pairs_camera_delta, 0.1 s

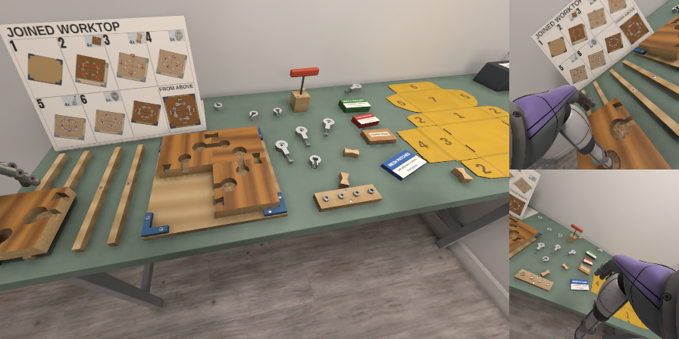R 376 -63 183, 0 66 75, -2 -75 66, 96, tips 15 -12 123, 21 106 124, 4 106 125, -13 107 122. L -458 65 365, 0 66 75, 18 74 -65, 95, tips 15 8 124, 24 -102 125, 6 -102 125, -10 -40 66. Base. Head -11 49. Camera 379, 0 -66 -75

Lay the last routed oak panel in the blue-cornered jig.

R: thumb thumb_x=+0 thumb_y=+0 thumb_z=+0 index index_x=+0 index_y=+0 index_z=+0 middle middle_x=+0 middle_y=+0 middle_z=+0 ring ring_x=+0 ring_y=+0 ring_z=+0 | L: position x=+0 y=+8 z=+9 rotation rx=-0.1 ry=+0.0 rz=-0.1 thumb thumb_x=+0 thumb_y=+0 thumb_z=+0 ring ring_x=+0 ring_y=+0 ring_z=+0
